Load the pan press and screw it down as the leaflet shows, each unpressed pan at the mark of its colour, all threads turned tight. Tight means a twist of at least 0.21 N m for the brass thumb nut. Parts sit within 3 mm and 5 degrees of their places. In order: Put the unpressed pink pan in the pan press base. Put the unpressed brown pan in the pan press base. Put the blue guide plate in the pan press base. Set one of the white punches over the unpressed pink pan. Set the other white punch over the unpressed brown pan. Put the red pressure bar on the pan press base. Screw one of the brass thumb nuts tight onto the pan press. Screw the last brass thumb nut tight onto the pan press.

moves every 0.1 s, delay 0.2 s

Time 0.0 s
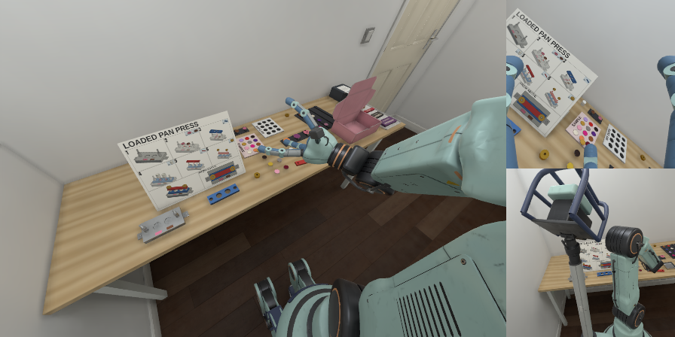C550 R519574345424507565564491576142t500418647i571541647m429541647e541506250

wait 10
B503498503
B510494510
B519488520
B529481530
B538476539
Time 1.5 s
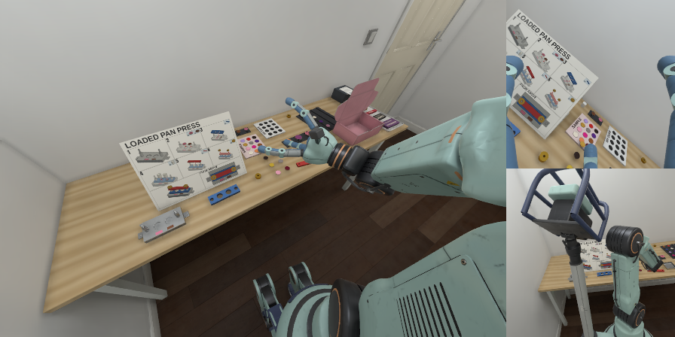C550 R519574345424507565564491576142t500418647i571541647m429541647e541506251

B544473545
B549470550
B552469553
B553468555
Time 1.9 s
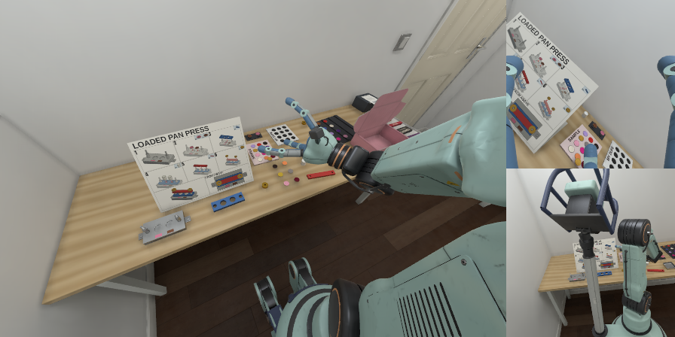C550 R519574345424507565564491576142t500418647i571541647m429541647e541506250

B551469553
B549471551
B544474545
B538477540
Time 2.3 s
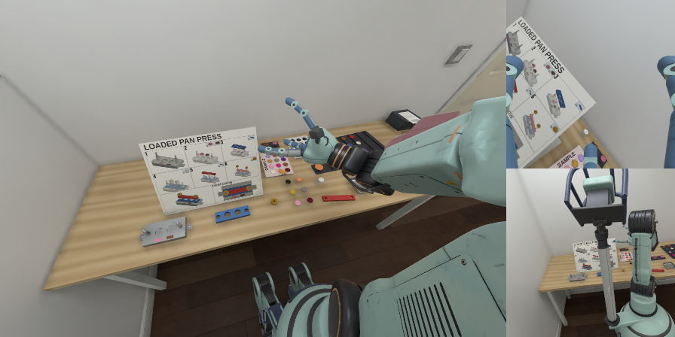C550 R519574345424507565564491576142t500418647i571541647m429541647e541506250

B530481532
B520487522
B510493511
hold
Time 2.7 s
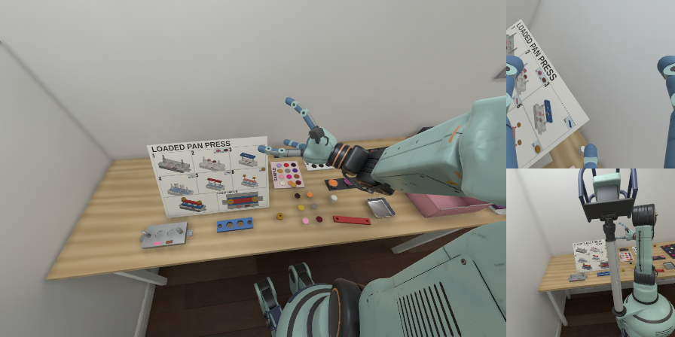C550 R519574345424507565564492576142t500418647i571541647m429541647e541506249

hold
hold
hold
hold
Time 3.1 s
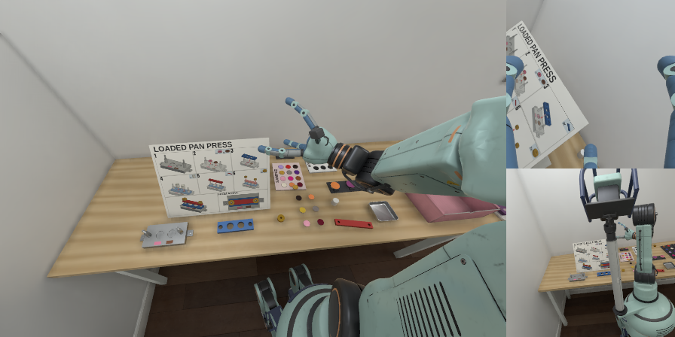C550 R519574345424507565564491576142t500418647i571541647m429541647e541506250

hold
hold
R499501502499498499500t500512500i490494500m510494500
R497503505498496498500
R495506508497494497500t500511500i491495500m509495500
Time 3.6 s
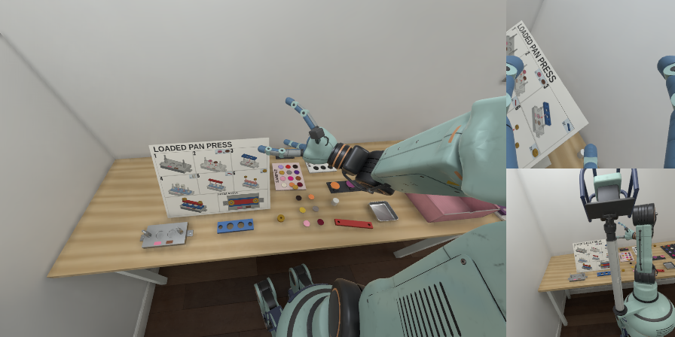C550 R519574345424508564564491577142t500418647i571541647m429541647e541506251

R494507509496492496500t500507499i491495499m509495499
R494509510495490495500t500506500i491495500m509495500
R494509510495490494500t500505500i491495500m509495500
R495510511495490494500t500506500i490494500m510494500
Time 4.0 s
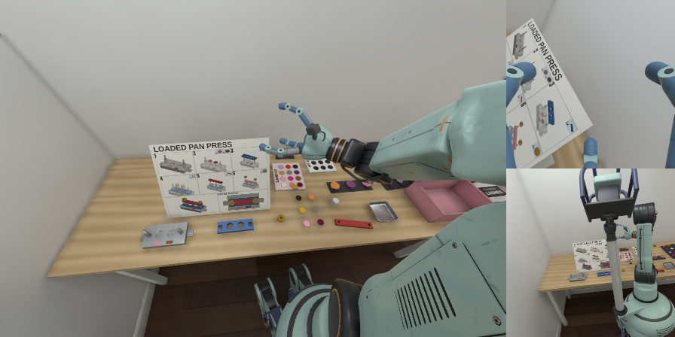C550 R517577348418515555555492583117t500433647i557533647m443533647e544506257

R496511510495491494500t500507500i490494500m510494500
R497512511495491493500t500508500i490494500m510494500
R498512511495491492500t500508500i490494499m510494499
R499513512495491491500t500508500i490494495m510494495
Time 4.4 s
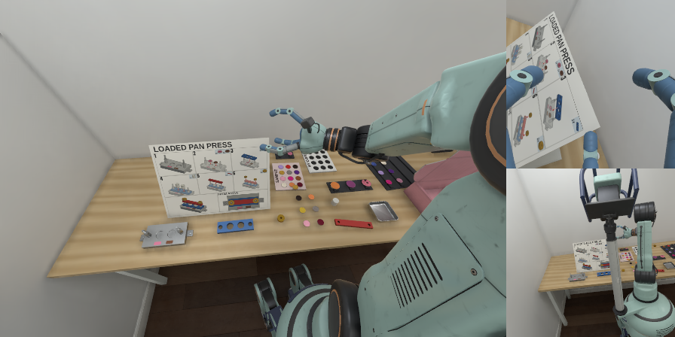C550 R514582352413526541541495591094t500440647i546526647m454526647e546508266

R501514512496491490500t500508500i490494491m510494491
R502515513496491490500t500508500i489494487m511494487
R503517514495491489500t500511495i490494490m510494490
R505518516496491488500t500512491i490495494m510495494
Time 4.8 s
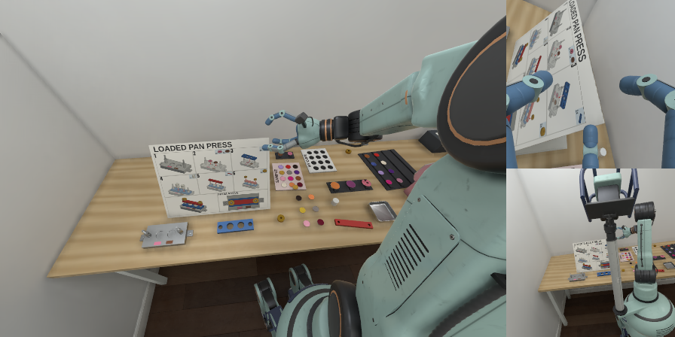C550 R515589358413542525526497597064t500451647i531518639m469518639e548511275

R508518517496492487500t500512489i497498498m503498498
R509519518496493486500t500513490i496498499m504498499
R510520520497493486500t500510494
R512520522498494485500t500507497
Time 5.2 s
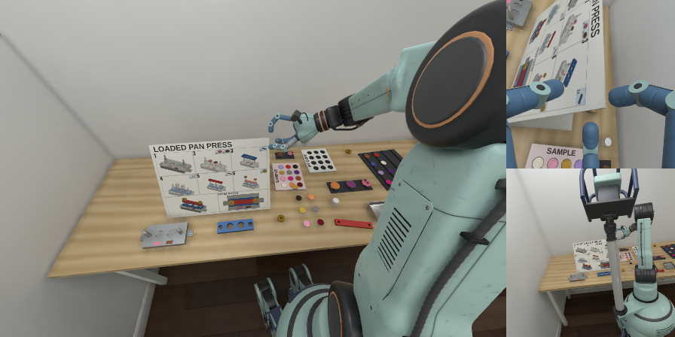C550 R517597363419557512514499599044t500465637i524514633m476514633e550515285

R514521523498494484500t500503500
R516522525499495483500t500499501i492495496m508495496
R517522527499496483500t500495501i499499500m501499500
R518522529500496483500t500505498i498499499m502499499
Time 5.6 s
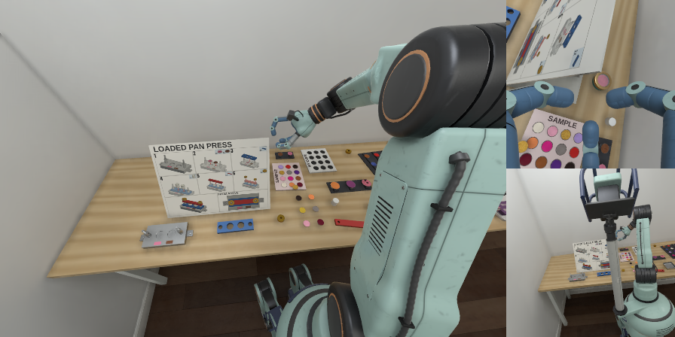C550 R523606373434575502504501600035t500473633i522513632m478513632e551521296

R519522530501496483500t500504499i503502502m497502502
R520523532501497482500
R520524533501498482500
R520526533502499482500
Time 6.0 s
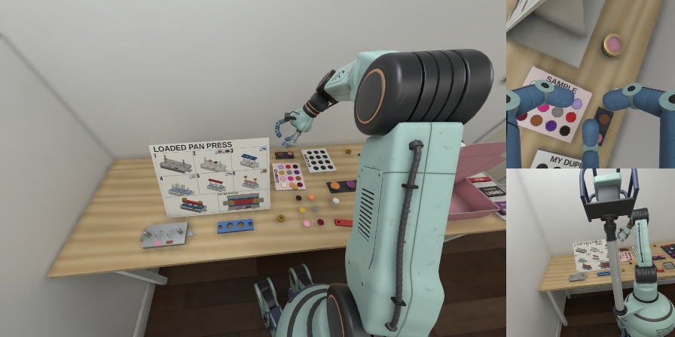C550 R534618387458591498497501600031t500476633i520512632m480512632e550531307

R521529534503499482500
R521532533503499482500
R519535531502499483500
R516538525501499485500
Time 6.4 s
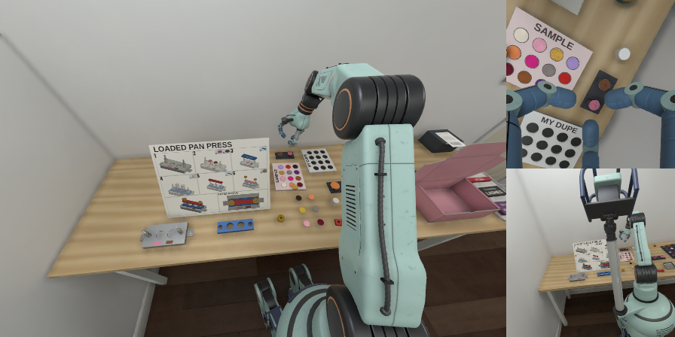C550 R542629400480598499496500600032t500476633i521512632m479512632e549543319

R513538518501500489500
R507533510501500493500
R502525503
R500514500
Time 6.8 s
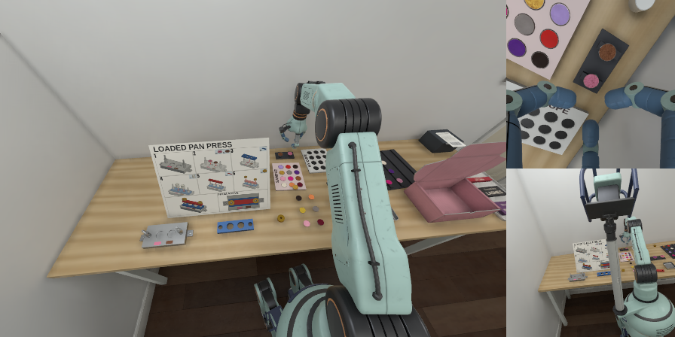C550 R550646410500600500494500600032t500476633i521512632m479512632e548557327

hold
hold
hold
hold
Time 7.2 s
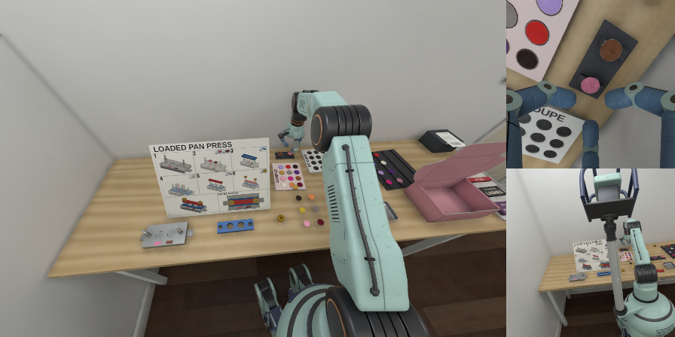C550 R550650410500600500494500600032t500476633i521512632m479512632e547558328

R501508499
R501516499
R501522500500499501500
R500523500
R500519499
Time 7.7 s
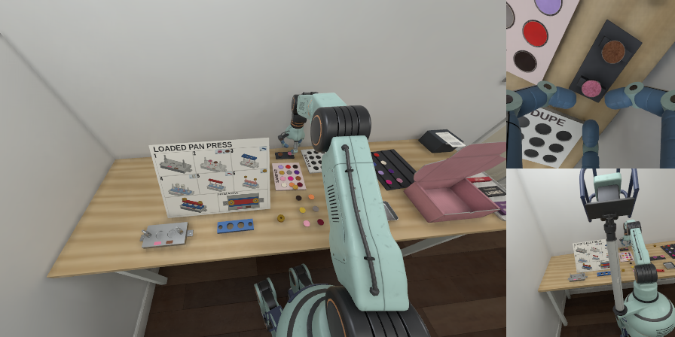C550 R550654410500600500494500600032t500476633i521512632m479512632e548560329

R500512500
R500506500
hold
hold
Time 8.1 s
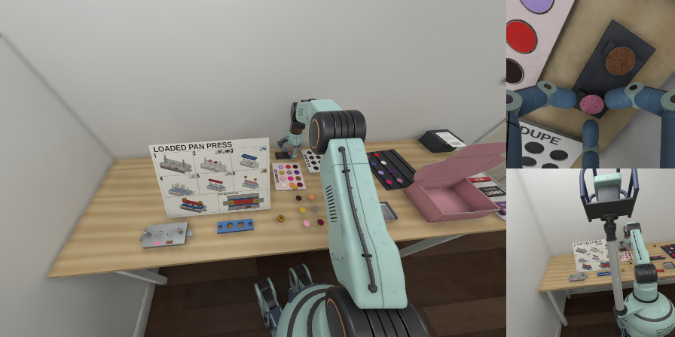C550 R550661410499600500494500600032t500476633i521512632m479512632e548563330

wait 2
Rt500506500i496498500m504498500
hold
Ri496498500m504498500
Rt500504500i496497500m504497500
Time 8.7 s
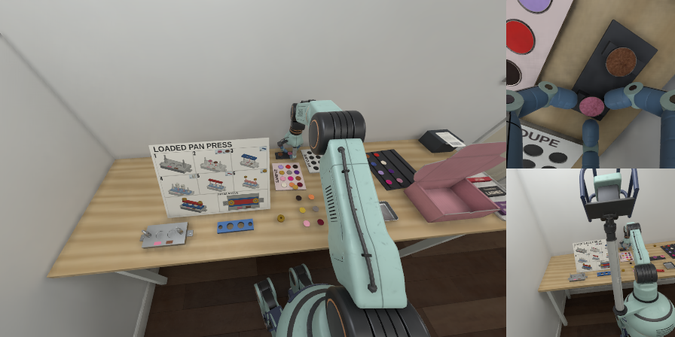C550 R550661410499600500494500600025t500481633i518511632m482511632e548563330

Rt500503500i496497500m504497500
Rt500504500i496497500m504497500
Rt500500499i499500499m501500499
Rt500501498i496498497m504498497
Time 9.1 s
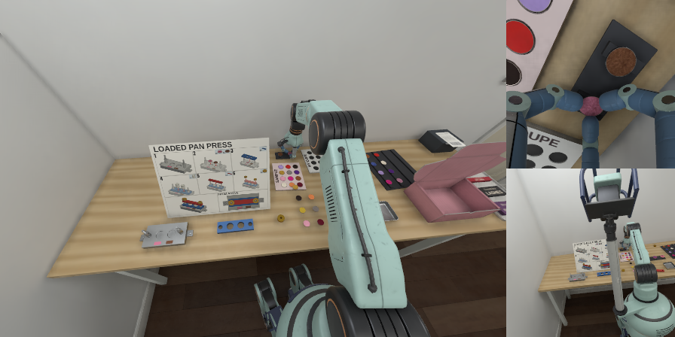C550 R550661410499600500494500600020t500483633i516509633m484509633e548563330

Rt500502497i495497496m505497496
hold
Rm504498497
hold
hold
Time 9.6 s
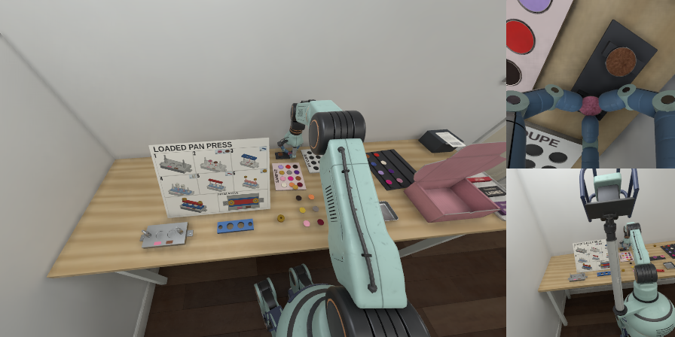C550 R550661410499600500494500600020t500482632i516509633m484509632e548563330

R500496500
R500490500
R497485498
R493481496
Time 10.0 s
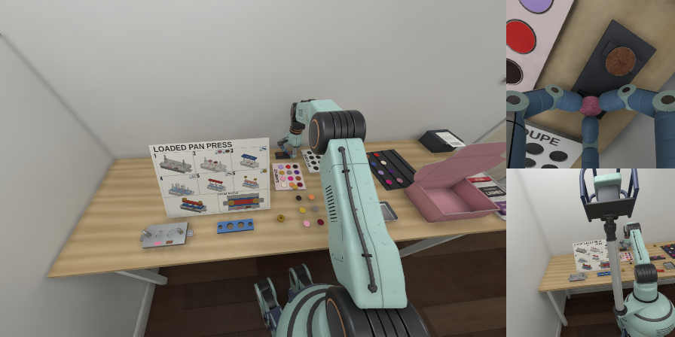C550 R550659410499600500494500600020t500482632i516509633m484509632e548562329

R483472492
R474463487
R469459485
R469459485499501500500
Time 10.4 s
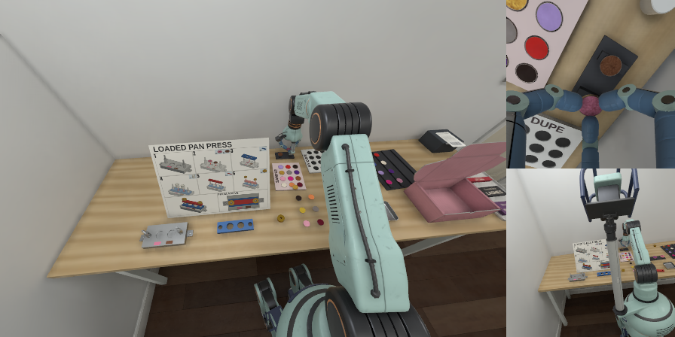C550 R541645406500600501494499600020t500482632i516509633m484509632e544553325

R468458485
R469458485
R469457486
R470458487500501500500
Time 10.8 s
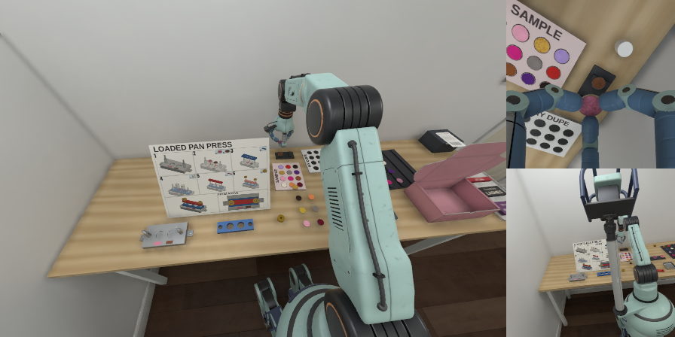C550 R528627399500600500494500600020t500482632i516509633m484509632e539541316

R469458487
R469457487499501500500
R470457487
R470458486
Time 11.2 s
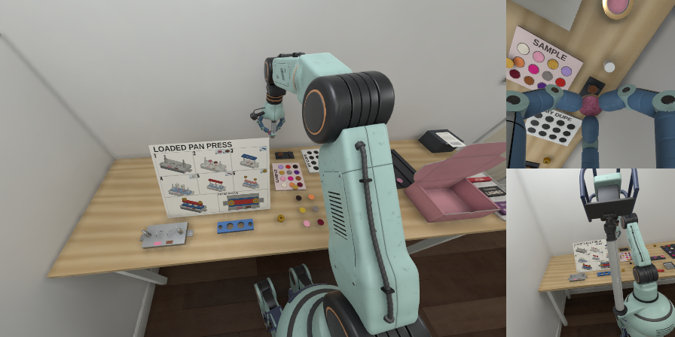C550 R516610394500600500496500600020t500482632i516509633m484509632e534535310

R469460483500501500500
R468462481
R467466477
R465471472499501501500
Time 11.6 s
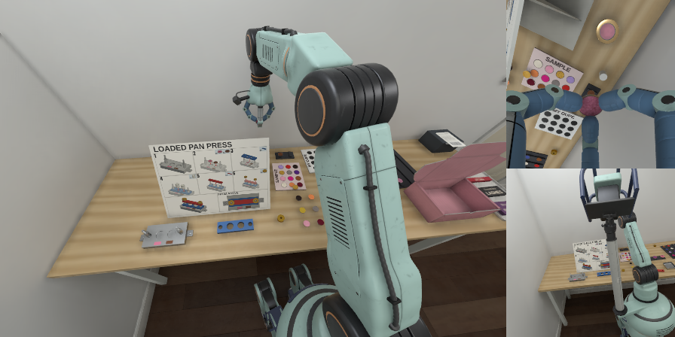C550 R502593387500600500497500600020t500482632i516509633m484509632e529531304

R464479467
R463487463
R464497460500501500500
R465504459
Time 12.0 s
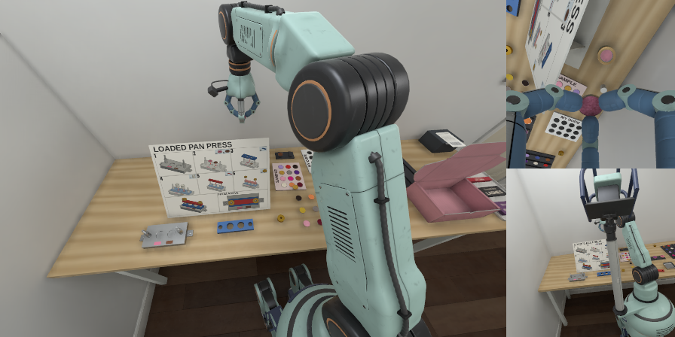C550 R487583374500600500498500600020t500482632i516509633m484509632e526525295

R467511459
R468516461499501500500
R467520463
R467524465499501501500
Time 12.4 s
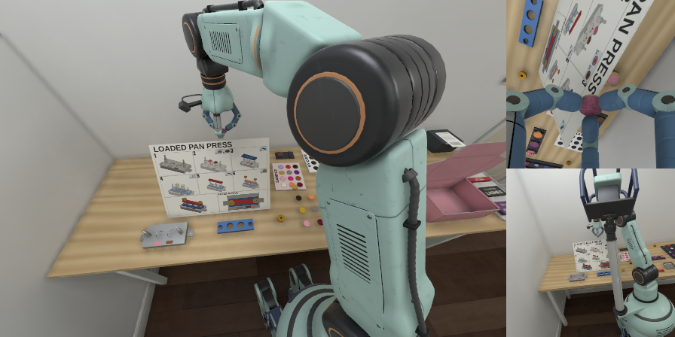C550 R472587356501600500499500600020t500482632i516509633m484509632e524520286

R468528467
R469531470
R469534472500501500500
R469536474
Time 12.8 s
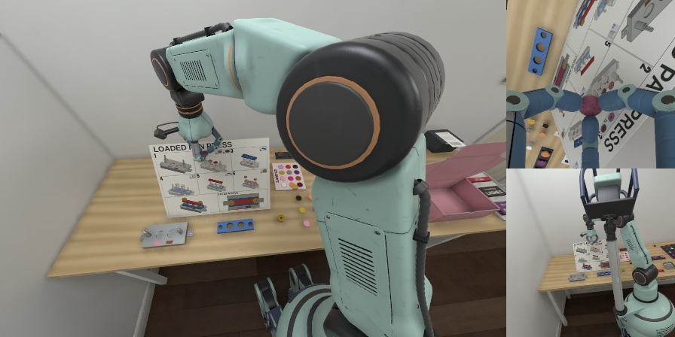C550 R457599341500600500500500600020t500482632i516509633m484509632e519519282

R469536475t500502499i495497496
R469536475
R469537475500501501500
R468537474
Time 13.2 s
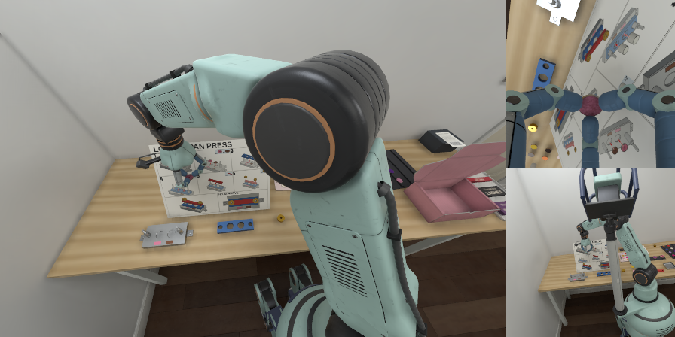C550 R442617329501600500501500600020t500482633i515508632m484508632e511523282

R468535473
R469533473
R469533473499501501500
R468533472
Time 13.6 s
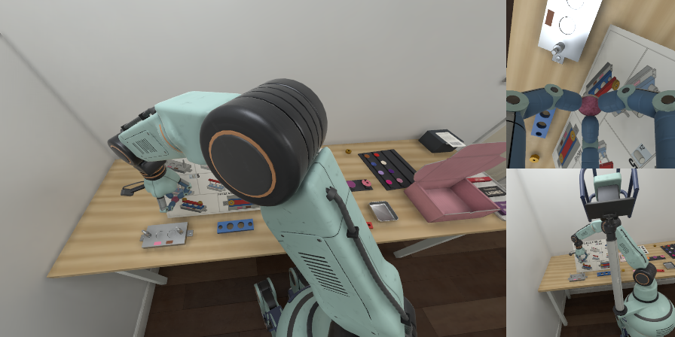C550 R428632317501600500502500600020t500481633i515508632m484509632e500530282

R468534471
R471533473
R479528479i497497498
R486521486
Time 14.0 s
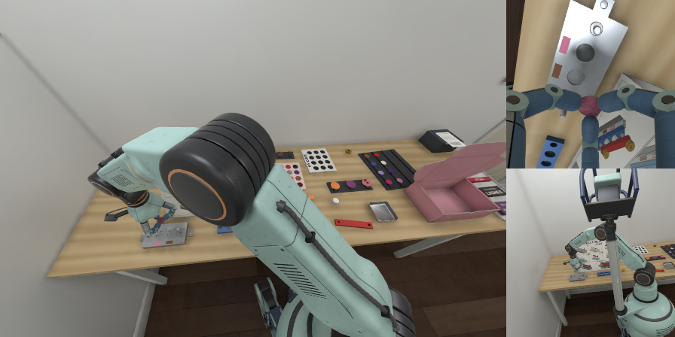C550 R416647305501600500503500600020t500481633i515508631m484509632e488539280

R493511494
hold
hold
hold
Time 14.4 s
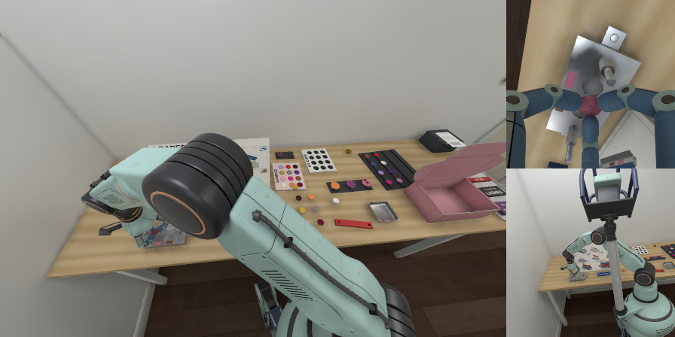C550 R413651303500600500503500600020t500481633i516508632m484509632e484543279

hold
R500506501t500504498m503497498
R500512501
R499514501
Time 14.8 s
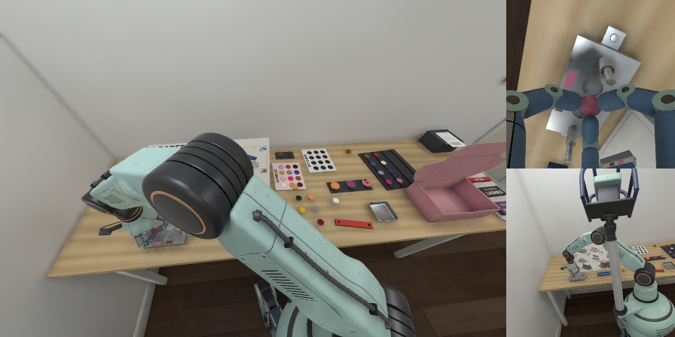C550 R413652303500600500503500600020t500481633i516508632m484509632e483543280

R499514502
R500512502
R500510500
R500508500
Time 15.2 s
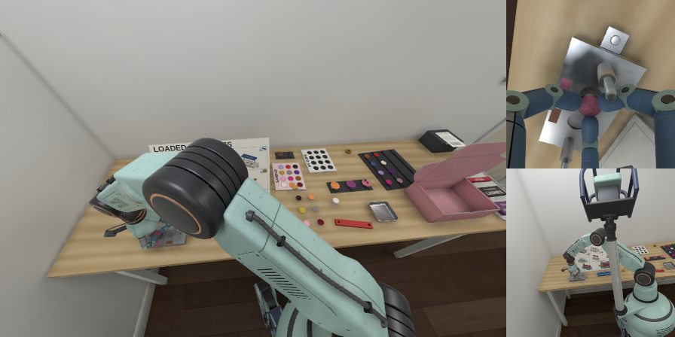C550 R413658303500600499503501600020t500481633i515508632m484508632e482547281

R500506500
hold
hold
hold
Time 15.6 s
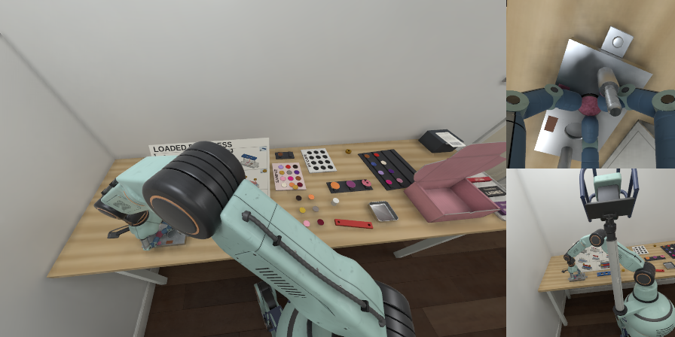C550 R413660303500600500503500600020t500481633i515508632m484508632e481548281

hold
Ri497499499m503496498
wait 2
Rt500502499i499499499m502499499
Rt500499500i500500499m501501500
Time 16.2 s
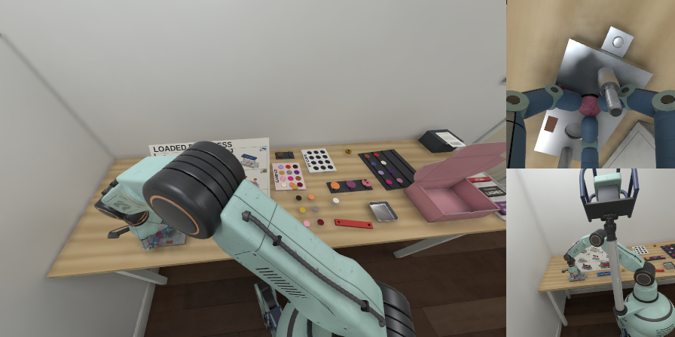C550 R413660303500600500503500600020t500482633i515508632m483507632e481548281

Rt500497500i502501499m499502500
Rt500495500i504502500m497503500
Rt500495500m496503500
hold
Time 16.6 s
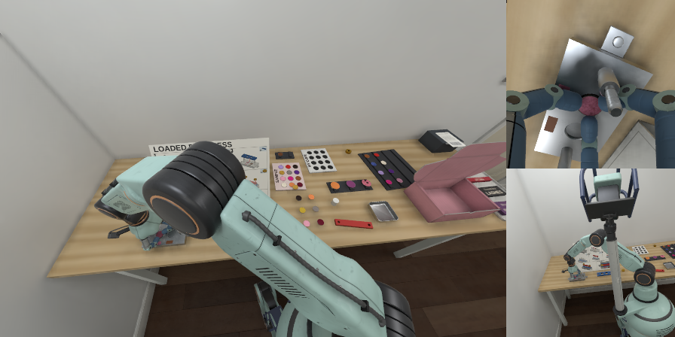C550 R413660303500600500503500600023t500479633i517509631m483509632e481548281

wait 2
Ri501501500
hold
Rm500501500
hold
Ri500501501
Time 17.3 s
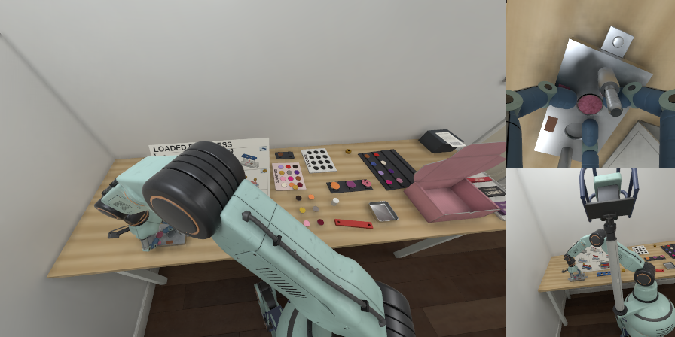C550 R413660303500600500503500600031t500476633i520511632m480512633e481548281

R501495501t500499500i501501501m499501500
R503487502501500501500
R509476508502500504500
R518467516504500507500
R525462522505500509500
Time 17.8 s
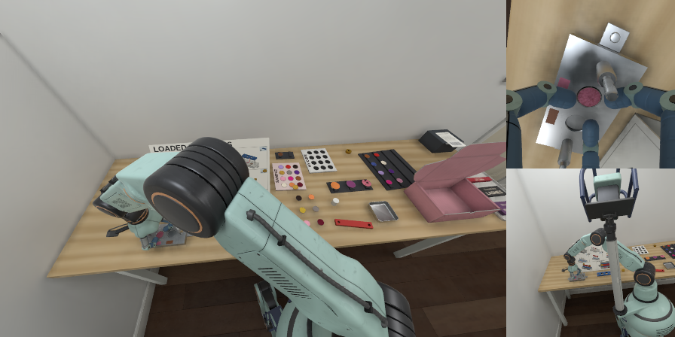C550 R414655305497600501503499600032t500475633i521512633m479512633e485543281

R529461524507500511500
R530462525508500512500
R530462525509499511500
R530463525509500510500
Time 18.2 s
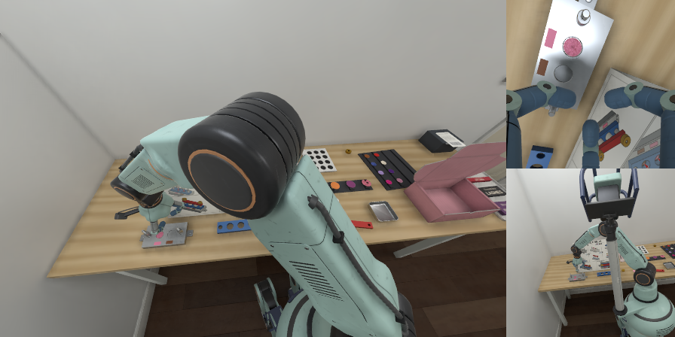C550 R427636317479597513504488599033t500475633i521512633m479512633e503526279

R529464524508500508500
R530463525508500505500
R531463525507500502500
R530463526505500500500
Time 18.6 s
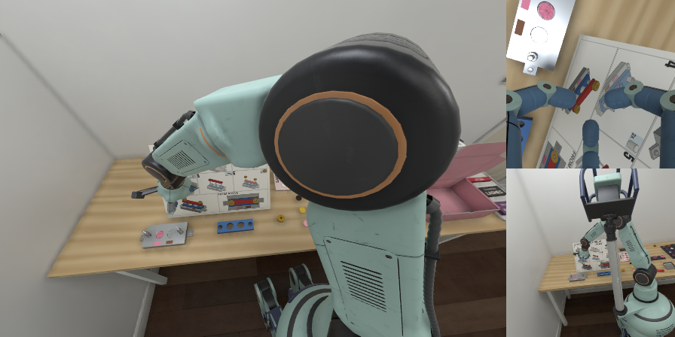C550 R438622326469592523505478597033t500475633i521512633m479512633e520516275

R530463527504500498500
R529465528503501497500
R529466529503501497500
R529467531503500497500
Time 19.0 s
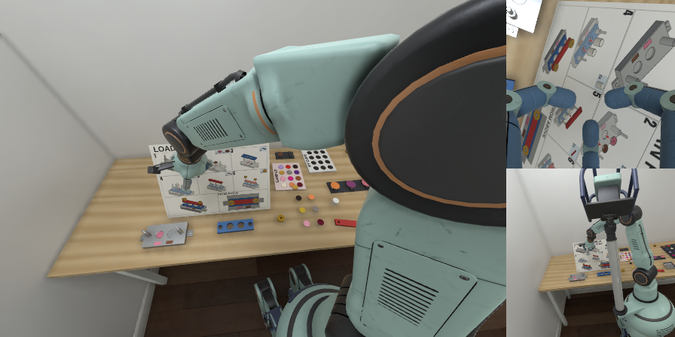C550 R451606338470591529505472596033t500475633i521512633m479512633e531511270

R528469533503500496500
R527470535503500496500
R527472536503501497500
R528475537503501497500
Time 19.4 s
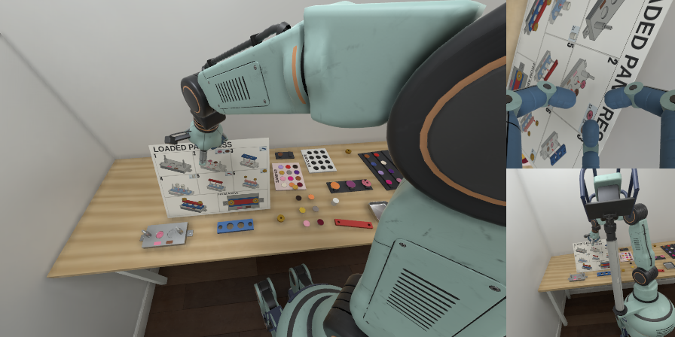C550 R464592353474591532503468595033t500475633i521512633m479512633e536510269

R528478539503500496500
R528482541503500496500
R530486542503501496500
R532494541503501496500
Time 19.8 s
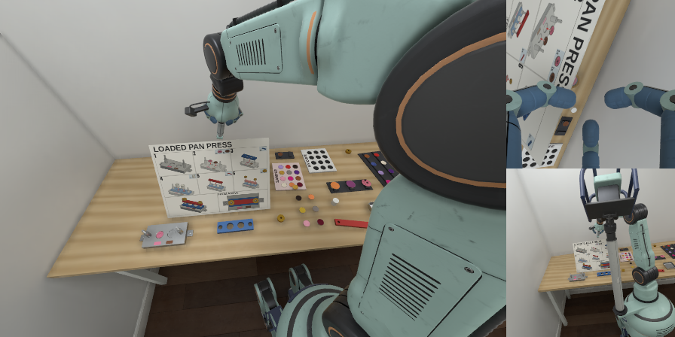C550 R478581372479591536502463593033t500475633i521512633m479512633e535511274

R533502540504500496500
R534513538504500496500
R533523533503501497500
R532531527502501497500
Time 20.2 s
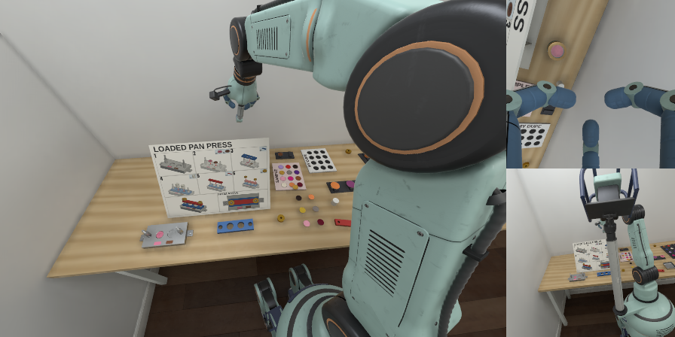C550 R491583387483590540500460592033t500475633i521512633m479512633e535515282

R532537523502500497500
R530541519501500496500
R528542516499500496500
R527543514496500496500
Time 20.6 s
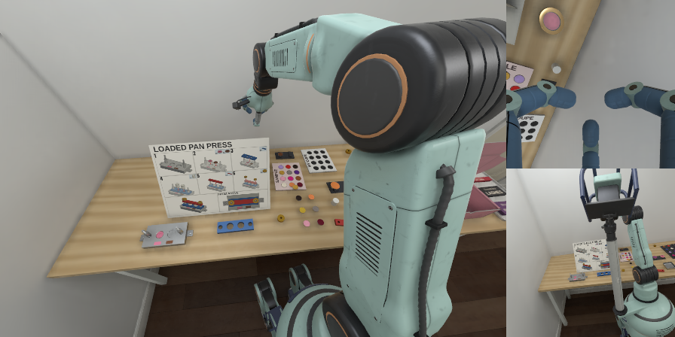C550 R505598397488590541498458591033t500475633i521512633m479512633e536519290

R528545513493500496500
R528545512491500495500
R528546511488500495500
R526545511487500496500
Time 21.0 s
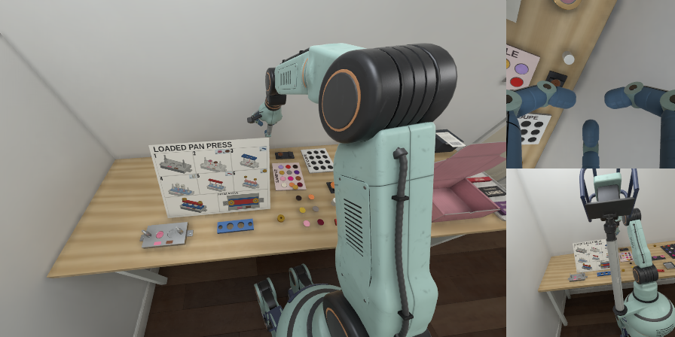C550 R519620403494595530495470595033t500475633i521512633m479512633e536527302

R527545510487500496500
R527546510486500497500
R526545509487499498500
R522540507490499498500
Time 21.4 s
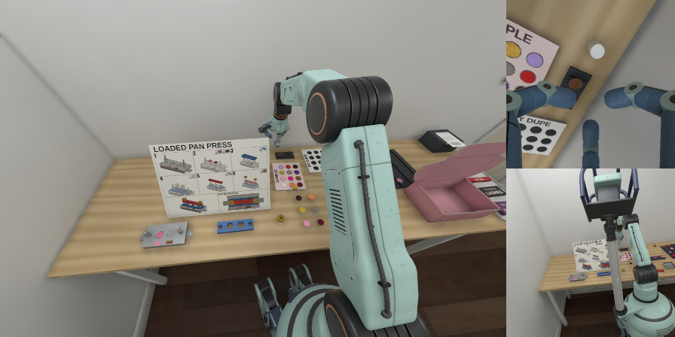C550 R531640407498600509494491599033t500475633i521512633m479512633e539544318

R514531504493500499500
R508520502496500499500
R503509501
hold
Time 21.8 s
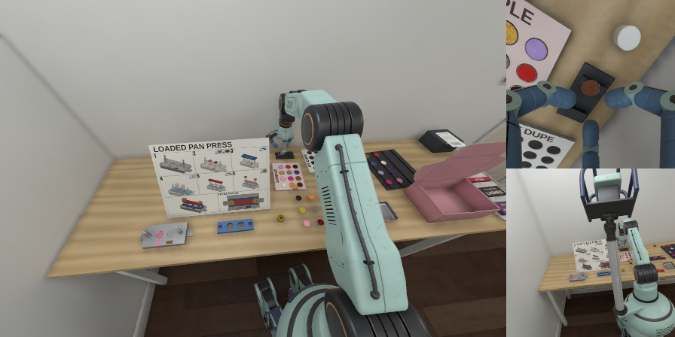C550 R537652408500600499493501600033t500475633i521512633m479512633e541558327

hold
hold
hold
R500506500
R500513501
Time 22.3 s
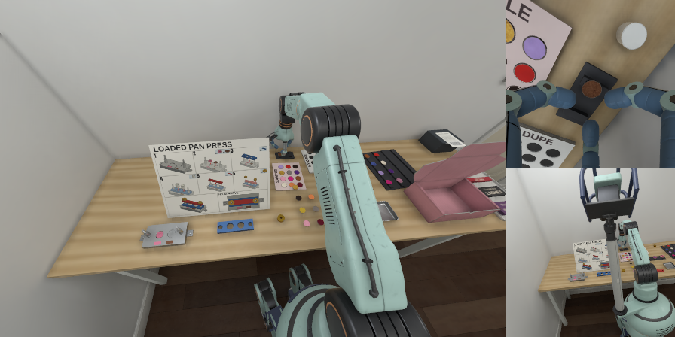C550 R537652408500600500493500600033t500475633i521512633m479512633e541558327

R500518501
R500518501
R500515500
R500509500
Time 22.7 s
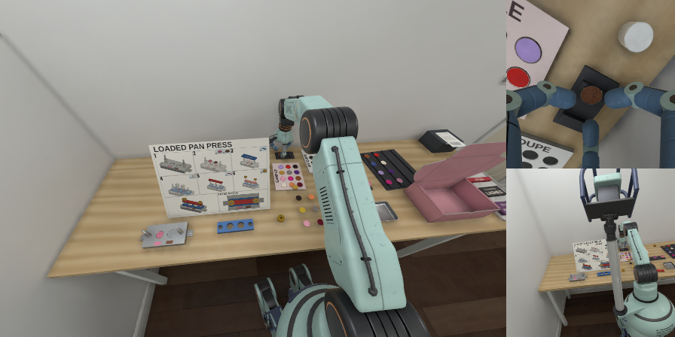C550 R537659408500600500493500600033t500475633i521512633m479512633e541561329

R500504500
hold
hold
hold
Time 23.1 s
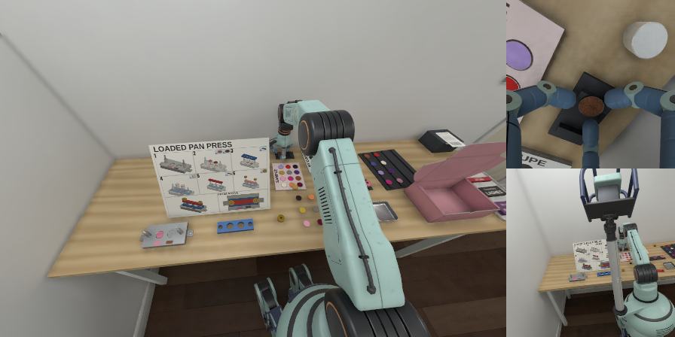C550 R537661408500600500493500600033t500475633i521512633m479512633e541562329

hold
Rt500506500i495497500m504497500
hold
Rm504497500
Rt500504500i495497500m505498500
Rt500503500i495497500m505498500
Rt500503500i495497500m505498500
